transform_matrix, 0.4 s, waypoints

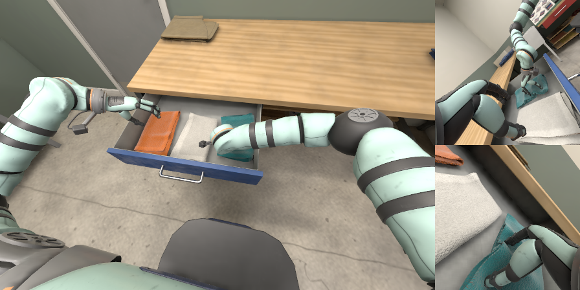R 522 71 690, 1 0 -100, 100 0 1, 68, tips 15 -2 105, 18 73 108, 4 83 106. L 455 312 872, 15 -30 -94, -42 84 -34, 53, tips 13 -6 105, 18 -72 105, 4 -72 105. Base. Head 12 46. Camera 206 18 1230, 47 14 -87, 19 -98 -5
right matrix: 0.001 1.000 0.012 0.522 1.000 -0.001 0.003 0.071 0.003 0.012 -1.000 0.690; gripper: 0.068; thumb: 0.015 -0.002 0.105; index: 0.018 0.073 0.108; middle: 0.004 0.083 0.106
left matrix: -0.894 -0.422 0.150 0.455 -0.448 0.841 -0.302 0.312 0.002 -0.338 -0.941 0.872; gripper: 0.053; thumb: 0.013 -0.006 0.105; index: 0.018 -0.072 0.105; middle: 0.004 -0.072 0.105
base: 0.000 0.000 0.000
head: 0.201 0.800

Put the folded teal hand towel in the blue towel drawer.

right matrix: 0.002 1.000 0.020 0.525 1.000 -0.002 0.004 0.071 0.004 0.020 -1.000 0.699; gripper: 0.012; thumb: 0.015 0.043 0.097; index: 0.017 0.055 0.107; middle: 0.004 0.071 0.106
left matrix: -0.894 -0.422 0.149 0.454 -0.448 0.842 -0.302 0.312 0.002 -0.337 -0.942 0.872
